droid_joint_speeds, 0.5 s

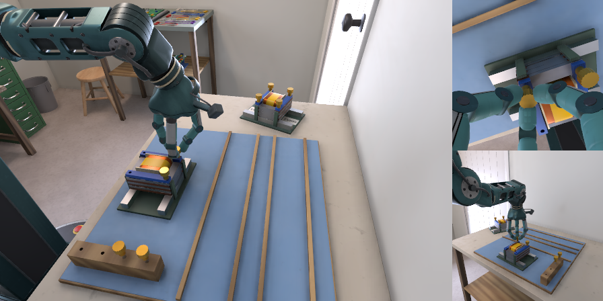R joints -10 24 66 19 -64 142, 533 104 103, -10 -9 -99, -71 -69 14, 12, tips 0 -14 151, 13 8 151, -11 7 152. Torso joints 837. Base. Camera 757 -288 455, -21 74 -64, 97 25 -3

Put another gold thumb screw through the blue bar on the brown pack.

[-0.04, -0.02, 0.04, -0.30, 0.10, 0.61, 0.89, 0.000, -0.037, 0.017, 0.042, 0.031, 0.027, -0.043, 0.029, 0.027, 0.000, 0.000, 0.000, 0.000]
